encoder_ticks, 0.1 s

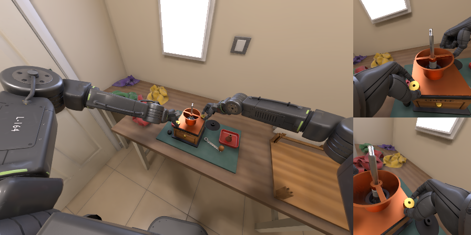R joints 91 34 -105 85 84 -33 49, 612 -50 127, -12 40 -91, 96 27 -1, 10, tips 12 23 104, 13 55 106, 6 36 55, -8 34 50, -17 33 46. L joints 107 40 -126 115 41 -43 121, 539 83 129, 6 -42 -90, -99 -16 0, 10, tips 14 -24 104, 13 -56 105, 5 -37 56, -8 -34 51, -18 -33 46. Torso joints 701. Base. Camera 134 15 574, 70 12 -70, 18 -98 0
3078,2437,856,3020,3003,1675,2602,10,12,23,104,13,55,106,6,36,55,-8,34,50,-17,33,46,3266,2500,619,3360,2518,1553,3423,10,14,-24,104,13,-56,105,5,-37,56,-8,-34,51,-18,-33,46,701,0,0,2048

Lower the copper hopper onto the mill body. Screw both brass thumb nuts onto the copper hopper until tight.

3070,2433,866,3129,2635,1527,3146,0,14,38,100,15,40,101,6,36,54,-8,34,49,-17,33,44,3310,2503,543,3269,2781,1831,2983,0,13,-37,101,15,-42,101,5,-37,55,-8,-34,49,-17,-34,44,702,0,0,2048
